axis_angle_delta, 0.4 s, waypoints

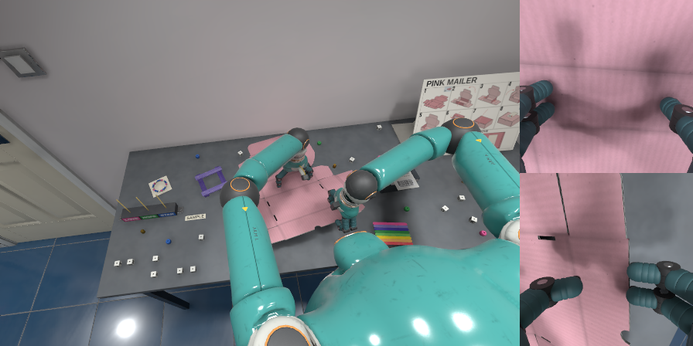R 317 -73 85, 13 -1 -99, -99 1 -13, 36, tips 0 -29 130, 12 25 130, -12 24 130. L 527 -16 18, 0 -1 -100, -2 100 -1, 100, tips 0 60 145, 12 -57 146, -12 -58 147. Base. Camera 54 236 848, 55 -14 -83, -32 -95 -5

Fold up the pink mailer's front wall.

right position: -2.3 -0.2 -3.4; rotation: -0.01 -1.00 0.00 12.0; gripper: 3.9; thumb: 0.0 0.0 0.0; index: 0.0 0.3 0.0; middle: 0.0 0.3 0.0
left position: -0.3 0.1 -1.2; rotation: 0.50 0.86 -0.08 0.8; gripper: 9.9; thumb: 0.0 -0.2 0.1; index: 0.0 -0.1 0.0; middle: 0.0 0.0 0.1
base: 0.0 0.0 0.0
